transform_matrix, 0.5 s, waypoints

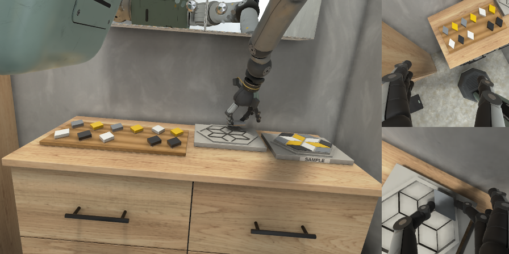R 757 -420 58, 41 12 -90, 46 -88 9, 36, tips 0 -29 145, 23 87 140, 0 24 146, -23 88 140. L 426 264 333, 41 -13 -90, -51 -85 -11, 126, tips 0 76 145, 23 -74 147, 0 -74 147, -23 -74 147. Base. Camera -208 -209 315, 96 -4 -29, -2 -100 7
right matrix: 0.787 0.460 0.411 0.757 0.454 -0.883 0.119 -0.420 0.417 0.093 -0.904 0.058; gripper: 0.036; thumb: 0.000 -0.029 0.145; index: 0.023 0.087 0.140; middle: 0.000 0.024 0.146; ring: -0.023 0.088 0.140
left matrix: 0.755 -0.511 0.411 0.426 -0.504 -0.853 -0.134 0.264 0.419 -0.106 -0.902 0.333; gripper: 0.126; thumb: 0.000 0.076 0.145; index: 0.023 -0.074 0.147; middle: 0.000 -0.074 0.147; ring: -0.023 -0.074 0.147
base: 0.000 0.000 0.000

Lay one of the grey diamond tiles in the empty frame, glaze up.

right matrix: 0.786 0.451 0.422 0.754 0.446 -0.887 0.118 -0.422 0.428 0.096 -0.899 0.047; gripper: 0.021; thumb: 0.000 -0.025 0.144; index: 0.023 0.088 0.140; middle: 0.000 0.017 0.145
left matrix: 0.755 -0.511 0.411 0.425 -0.504 -0.853 -0.135 0.264 0.419 -0.105 -0.902 0.334
